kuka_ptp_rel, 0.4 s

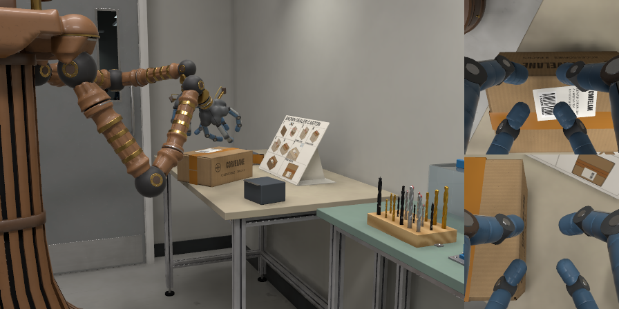R joints 42 27 -42 131 24 -102 143, 711 -243 227, 69 15 -71, -34 -80 -50, 59, tips 0 -39 179, 39 0 179, 0 39 179, -40 0 179. L joints 26 84 -83 96 84 -98 -53, 689 26 213, 1 0 -100, 54 84 0, 50, tips 0 35 179, 34 0 178, 0 -34 178, -33 0 178. Torso joints 370. Base. Camera -520 -1879 467, 60 78 -16, 79 -61 0

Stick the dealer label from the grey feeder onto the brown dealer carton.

R: PTP_REL {A1 -0.17, A2 0.47, A3 0.20, A4 -0.04, A5 0.31, A6 -0.30, A7 0.29}
L: PTP_REL {A1 5.37, A2 2.11, A3 1.60, A4 4.03, A5 2.97, A6 -1.59, A7 -1.08}
L: GRIP(59.8)
SET_torso({t1 -3.5})
